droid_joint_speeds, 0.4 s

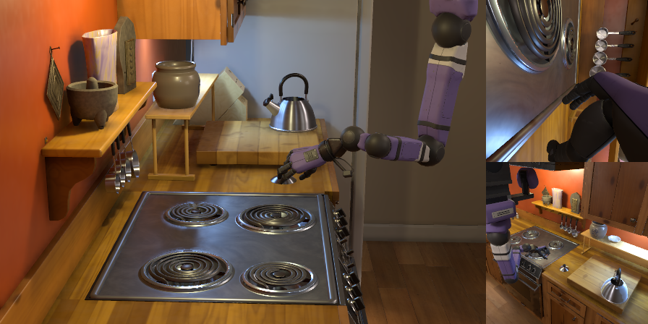R joints -45 6 106 72 -40 -83, 472 135 68, 41 -61 -68, 86 51 7, 59, tips 15 11 122, 24 85 123, 6 85 123, -9 32 79, -18 32 70. Torso joints 537. Base. Camera 445 2473 809, 7 -96 -28, -100 -7 0

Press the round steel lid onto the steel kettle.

[0.37, -0.37, 0.30, -0.37, 0.19, -0.41, 0.36, 0.000, 0.000, 0.000, 0.000, 0.000, 0.000, 0.000, 0.000, 0.000, 0.000, 0.000, 0.000, 0.000, 0.000, 0.000, 0.000, 0.000, 0.000, 0.000]
